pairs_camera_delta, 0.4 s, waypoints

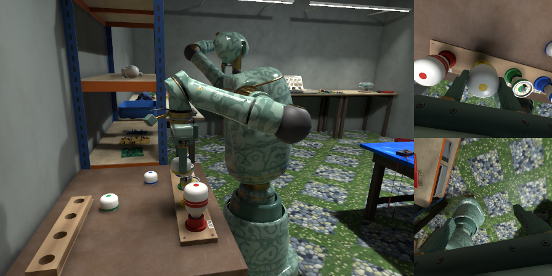R 141 -377 1633, -2 97 26, 65 -19 74, 110. L -72 74 725, -2 96 27, -23 -26 94, 53. Base. Camera 411, 2 -96 -27

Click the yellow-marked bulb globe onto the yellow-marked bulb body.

R: position x=+1 y=+1 z=+1 rotation rx=+0.2 ry=+0.0 rz=-0.3 | L: position x=+24 y=+15 z=+10 rotation rx=+0.3 ry=-0.5 rz=+0.1 grip=-7 | base forward=+0 left=+0 turn_left=+0.0
